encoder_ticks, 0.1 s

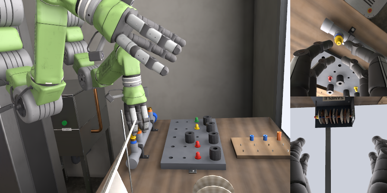R joints 30 -3 50 103 67 -122 -63, 568 -363 367, 82 0 -57, 0 100 0, 126, tips 18 -74 147, 18 74 147, -18 74 147, -18 -74 147. L joints -41 0 42 74 112 157 93, 408 -84 103, 0 0 -100, -51 86 0, 22, tips 18 19 146, 18 -19 146, -18 -15 146, -18 14 146. Torso joints 735. Base. Camera 613 -794 409, -22 94 -26, 97 20 -10
2392,2020,2620,3215,2805,662,1334,126,18,-74,147,18,74,147,-18,74,147,-18,-74,147,1586,2048,2531,2888,3324,3834,3110,22,18,19,146,18,-19,146,-18,-15,146,-18,14,146,735,0,0,2048

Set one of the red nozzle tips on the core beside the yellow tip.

2392,2021,2619,3214,2804,663,1334,126,18,-74,147,18,74,147,-18,74,147,-18,-74,147,1602,2081,2540,2845,3324,3834,3062,32,18,25,146,18,-24,146,-18,-24,146,-18,24,146,735,0,0,2048
